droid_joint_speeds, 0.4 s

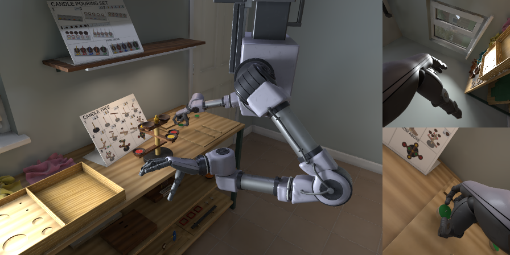R joints -11 40 85 24 -39 27, 419 -569 63, 3 -1 -100, 94 -35 3, 19, tips 15 22 108, 23 69 110, 5 43 68, -11 40 60, -27 38 55. L joints -51 28 135 -74 -40 68, 314 365 309, 59 53 -61, -77 13 -62, 96, tips 15 12 123, 26 -105 124, 5 -106 125, -16 -106 122, -40 -102 103. Torso joints 561. Base. Camera 106 1037 851, 14 -89 -44, -99 -16 1

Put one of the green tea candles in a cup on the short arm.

[-0.22, 0.27, 0.79, -0.15, -0.51, 0.55, 0.96, 0.002, 0.003, -0.001, 0.000, 0.000, 0.000, 0.000, 0.000, 0.000, 0.000, 0.003, -0.003, 0.000, 0.002, -0.002, 0.00, 0.00, 0.00, 0.00, 0.00, 0.00, 0.00, 0.000, 0.000, 0.000, 0.000, 0.000, 0.000, 0.000, 0.000, 0.000, 0.000, 0.000, 0.000, 0.000, 0.000, 0.000, 0.000, 0.000, 0.000, 0.000]
